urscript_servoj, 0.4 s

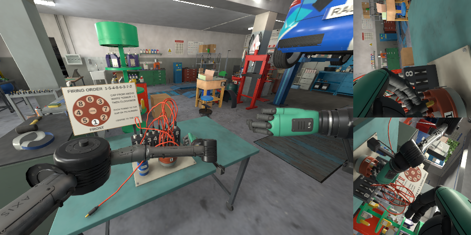R joints 41 106 -34 123 -17 28 34, 484 -275 1185, 93 15 -33, -18 98 -5, 24, tips 15 27 124, 23 66 126, 6 67 125, -10 40 66, -21 39 60. L joints 87 2 -98 77 25 -89 41, 586 -30 979, 34 66 -66, -90 43 -4, 9, tips 15 -34 124, 24 -58 125, 6 -59 126, -10 -43 56, -22 -42 50. Torso joints 296. Base. Head 0 22. Camera 127 0 1382, 90 0 -44, 0 -100 0
servoj([0.7123, 1.8504, -0.5928, 2.1393, -0.2920, 0.4923, 0.6002]) # right
rq_move(191) # right
set_thumb([0.015, 0.027, 0.124]) # right
set_index([0.023, 0.066, 0.126]) # right
set_middle([0.006, 0.067, 0.125]) # right
set_ring([-0.010, 0.040, 0.066]) # right
set_little([-0.021, 0.039, 0.060]) # right
servoj([1.5129, 0.0287, -1.7120, 1.3356, 0.4402, -1.5506, 0.7121]) # left
rq_move(231) # left
set_thumb([0.015, -0.034, 0.124]) # left
set_index([0.024, -0.058, 0.125]) # left
set_middle([0.006, -0.059, 0.126]) # left
set_ring([-0.010, -0.043, 0.056]) # left
set_little([-0.022, -0.042, 0.050]) # left
set_torso([0.296])
set_base([0.000, 0.000, 0.0000])
set_head([-0.0011, 0.3839])

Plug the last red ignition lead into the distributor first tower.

servoj([0.7137, 1.8527, -0.5905, 2.1396, -0.2912, 0.4934, 0.6026]) # right
rq_move(190) # right
set_ring([-0.010, 0.040, 0.065]) # right
servoj([1.5957, 0.1915, -1.8489, 1.5982, 0.3040, -1.4164, 0.6100]) # left
rq_move(255) # left
set_thumb([0.016, -0.050, 0.119]) # left
set_index([0.023, -0.051, 0.123]) # left
set_middle([0.006, -0.050, 0.121]) # left
set_ring([-0.010, -0.043, 0.055]) # left
set_little([-0.021, -0.042, 0.050]) # left
set_torso([0.295])
set_base([0.000, 0.000, -0.0002])
